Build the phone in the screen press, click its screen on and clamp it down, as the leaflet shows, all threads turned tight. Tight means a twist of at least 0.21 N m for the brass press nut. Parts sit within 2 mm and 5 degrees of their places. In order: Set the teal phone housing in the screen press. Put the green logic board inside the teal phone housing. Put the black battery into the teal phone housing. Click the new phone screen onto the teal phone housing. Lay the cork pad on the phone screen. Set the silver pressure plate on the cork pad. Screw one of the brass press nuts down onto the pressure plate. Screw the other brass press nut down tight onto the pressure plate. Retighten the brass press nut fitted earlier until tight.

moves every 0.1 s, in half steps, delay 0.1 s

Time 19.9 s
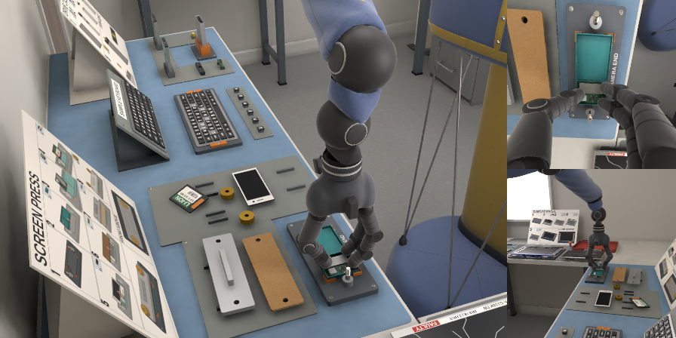C535 R526664420499600501596500528025t500476676i515524678m485523678e514542522

Rt500497501
Rt500499500m500499500
Rm500499500
Rt500501500
R502490501t500496500i500504500m500505501
R499476504496500502500
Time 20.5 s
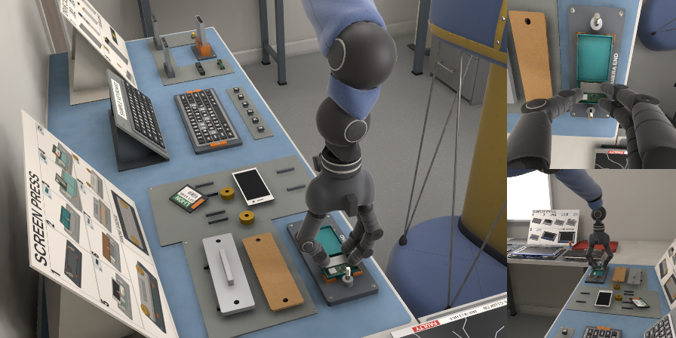C535 R526663420499600501596500528027t500474677i515524678m485523678e514541522

R488462514491496503500m500504500e475468534
R471454529486492507500e457462558
R453458543481492511500e440464585
R440474554476490515500m500501500
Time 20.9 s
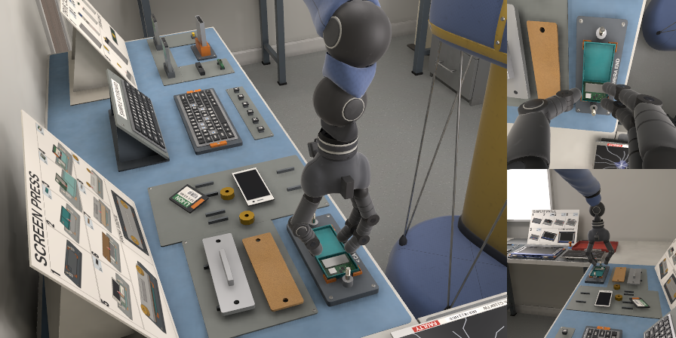C535 R521655424495600492595507531035t500470677i515528678m485528678e505533535

R433488559475486517500
R429496564475484520500
R430500562481486518500
R430500559489486517500e460492586
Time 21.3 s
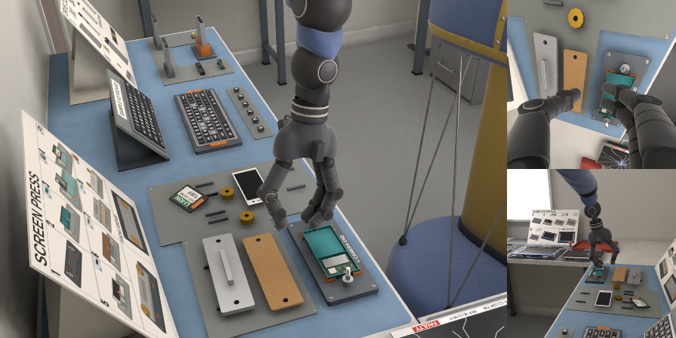C535 R505653437483595473589527538036t500470677i515528678m485528678e492530559

R429500556501484510500e474488564
R430498555511484502500
R427498557519484496500
R425498556525484490500
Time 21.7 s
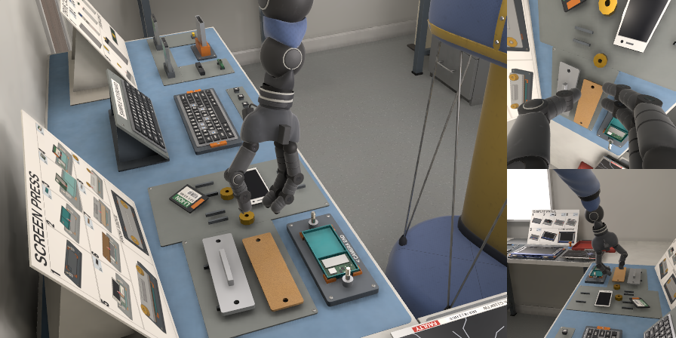C535 R489654450481595473582530549036t500470677i515528678m485528678e487527571

R426498554529484485500
R424496553530484484500e508492484
R427496553527486482500e511494472
R426498554526486479500
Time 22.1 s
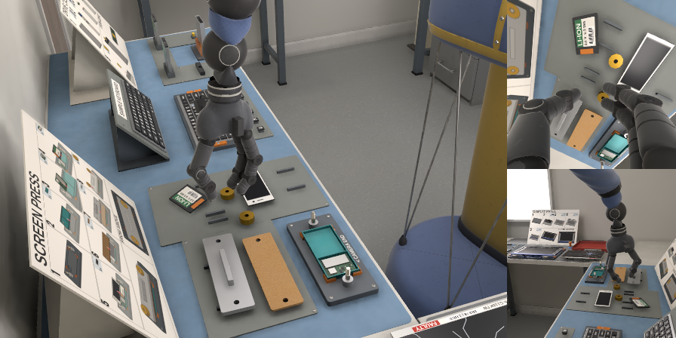C535 R472654463495599492577510563036t500470677i515528678m485528678e488524570

R433506551522488481500
R444516542520490484500
R460520531515492488500
R480520516509496494500
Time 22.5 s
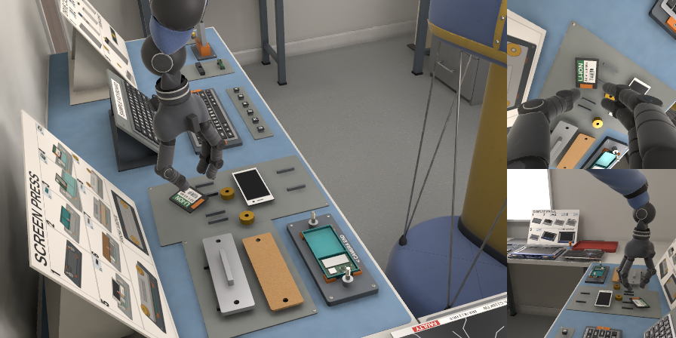C535 R458657474510599507571488570036t500470677i515528678m485528678e491528562

R492516509505498496500
hold
hold
hold
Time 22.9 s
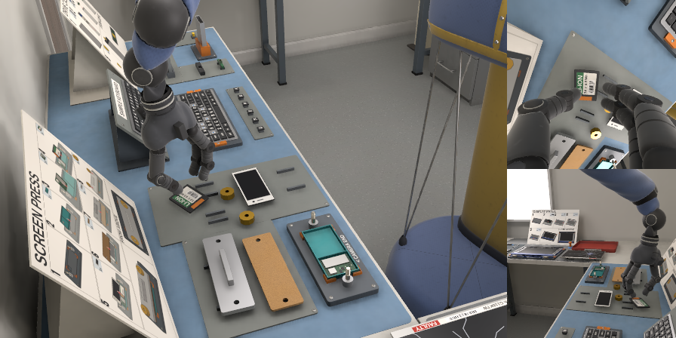C535 R456660476513599510569484570036t500470677i515528678m485528678e491530560

hold
hold
R498514496501500503500
R493528496502502504500
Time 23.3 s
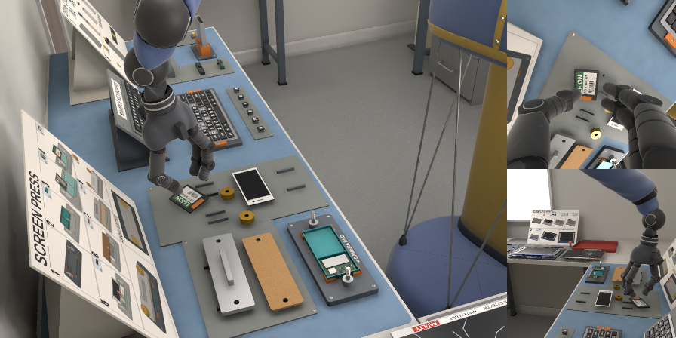C535 R456661475512599510570485570036t500470677i515528678m485528678e491531559

R495528497
R499518497
R504514501
R505512503
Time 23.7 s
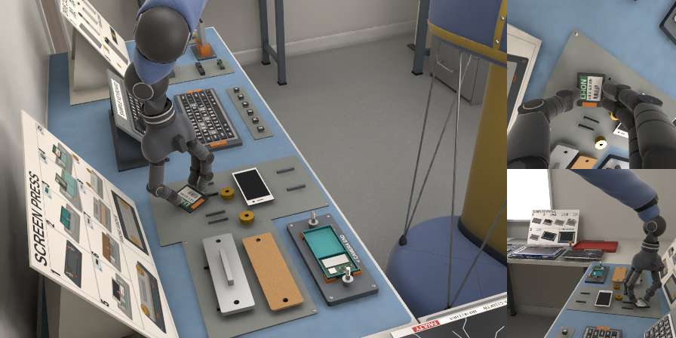C535 R455666475511599511570484569036t500470677i515528678m485528678e491535557

hold
R503500499
hold
hold
R504500501t500504500i500495500m500496500
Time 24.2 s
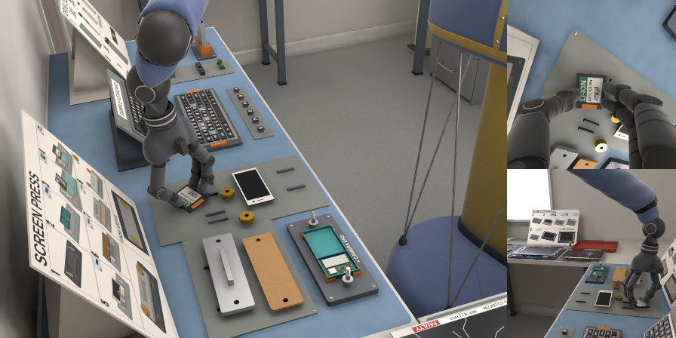C535 R455667475511599511570485569035t500471677i515528678m485529678e491535557

Rt500505500i500494500m500495500
Rm500495500
Rt500505500i500494499m500495500
Rt500502499i500497499m500499499
Rt500505498i500495498m500497498
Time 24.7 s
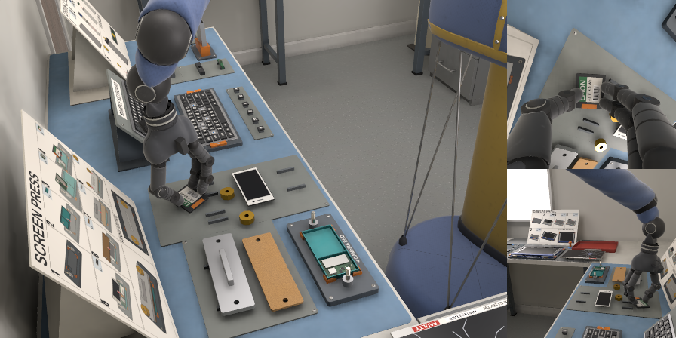C535 R455667475511599511570485569029t500474677i515525679m485525678e491535557

R503500499m500496498
R507486497498500503500m500496499
R513468494497502505500
R529450488492504509500
R548446479487508513500
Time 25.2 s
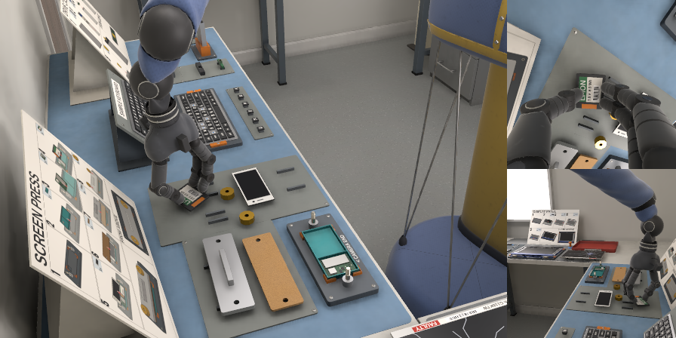C535 R457663474508599509572488569029t500474677i515525678m485525678e490530562

R564452468482510517500e490468541
R577466460479512517500e491476539
R583476454476514518500
R587482452473514518500
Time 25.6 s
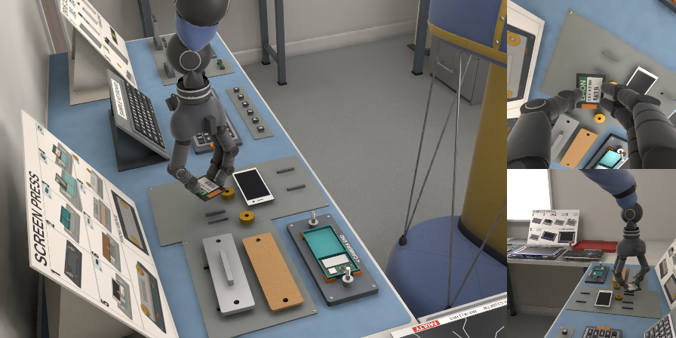C535 R471654466495600495577507563029t500474677i515525678m485525678e488524571

R588484453472514517500
R587484455472516513500
R587484455476516508500e500510493
R586484453479514503500e505506482
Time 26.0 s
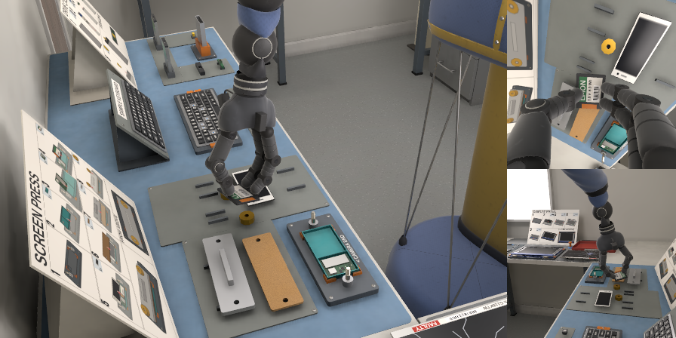C535 R489651455481595476582529550029t500474677i515525678m485525678e488524572

R585484451488514497500
R582486451498514489500
R581490450509514482500
R575496451518514480500
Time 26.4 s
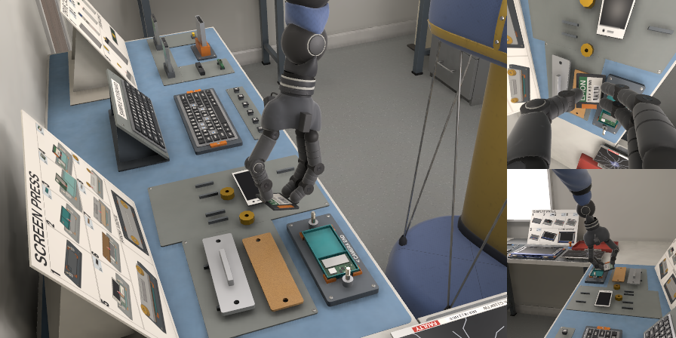C535 R507648445482594472588528538029t500474677i515525678m485525678e492525561

R567512456523512479500e545516405
R555532464527512482500e547528407
R537546476524510485500
R520552487519508489500
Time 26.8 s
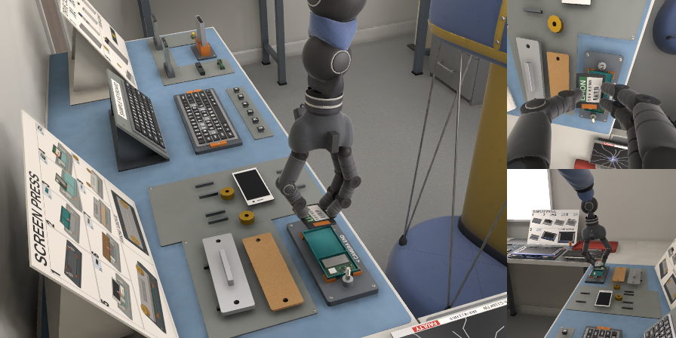C535 R521653436495599491594508532029t500474677i515525678m485525678e501531542

R508542496513506492500
R503528499507504497500
R502510501503502499500
hold
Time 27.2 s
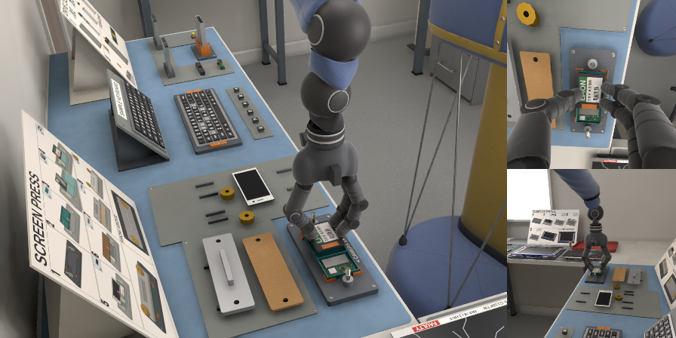C535 R522662435500600500596500529029t500474677i515525678m485525678e504537536

hold
R503498499
hold
R501500498502500501500
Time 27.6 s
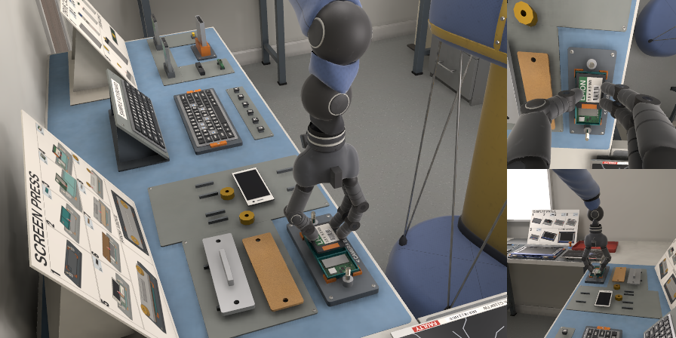C535 R522662435500600500596500529029t500474677i515525678m485525678e504537536

R502500497
R504504498502500501500
R503506499
R502506501
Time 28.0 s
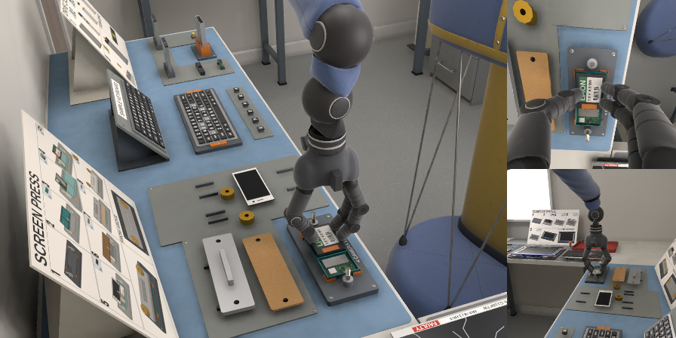C535 R522663435500600501596500529029t500474677i515525678m485525678e505537534

R502504501
R502502501
hold
hold
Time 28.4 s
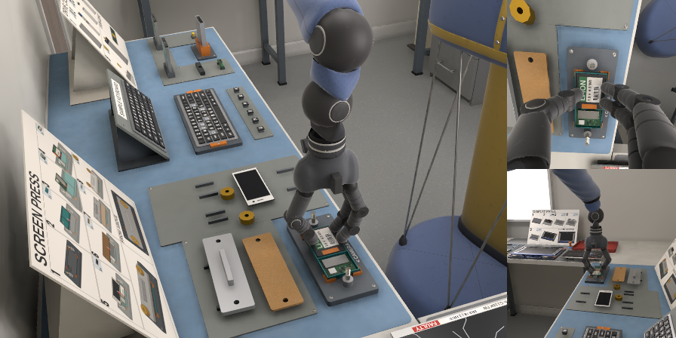C535 R522664435500600501596500529029t500474677i515525678m485525678e505538535

hold
Rt500503499i500497499m500498499
Rt500500499i500500499m500501500
R503498499t500497500i500502500m500502500
Ri500503500
Rm500502500
hold
R503492499t500497500m500502500
